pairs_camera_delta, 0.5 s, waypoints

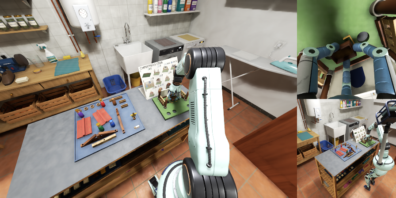R 211 -11 856, 0 70 71, -80 -43 42, 35, tips 0 -26 146, 21 12 145, -23 13 146. Base. Camera 684, 0 -69 -73

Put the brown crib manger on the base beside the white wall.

position x=-1 y=+4 z=+4 rotation rx=+0.3 ry=+0.1 rz=+0.0 grip=-15 thumb thumb_x=+0 thumb_y=+4 thumb_z=-1 index index_x=+0 index_y=-1 index_z=+0 middle middle_x=+3 middle_y=-4 middle_z=-2 | base forward=+0 left=+0 turn_left=+0.0
